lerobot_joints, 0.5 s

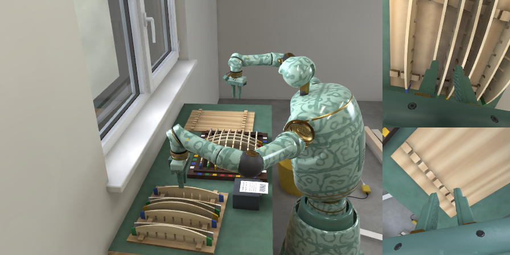R joints 136 51 -114 84 -108 111 -86, 589 -347 181, 0 0 -100, 98 -18 0, 25. L joints 137 76 -112 88 138 -121 65, 506 508 153, -1 0 -100, -21 98 0, 25. Torso joints 165. Base. Camera -97 1543 1001, 42 -79 -45, -90 -44 -6
{"right_j1.pos": 136.0, "right_j2.pos": 50.5, "right_j3.pos": -113.6, "right_j4.pos": 83.7, "right_j5.pos": -108.2, "right_j6.pos": 111.2, "right_j7.pos": -85.9, "right_grip.pos": 23, "left_j1.pos": 137.3, "left_j2.pos": 75.7, "left_j3.pos": -112.1, "left_j4.pos": 88.4, "left_j5.pos": 138.2, "left_j6.pos": -120.7, "left_j7.pos": 65.4, "left_grip.pos": 23, "t1.pos": 164.8, "forward.pos": 0.0, "left.pos": 0.0, "turn_left.pos": 0.0}

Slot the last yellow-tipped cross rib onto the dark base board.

{"right_j1.pos": 136.0, "right_j2.pos": 50.5, "right_j3.pos": -113.6, "right_j4.pos": 83.7, "right_j5.pos": -108.2, "right_j6.pos": 111.2, "right_j7.pos": -85.9, "right_grip.pos": 23, "left_j1.pos": 136.1, "left_j2.pos": 75.8, "left_j3.pos": -111.4, "left_j4.pos": 84.0, "left_j5.pos": 137.1, "left_j6.pos": -121.4, "left_j7.pos": 60.8, "left_grip.pos": 23, "t1.pos": 164.8, "forward.pos": 0.0, "left.pos": 0.1, "turn_left.pos": 0.0}
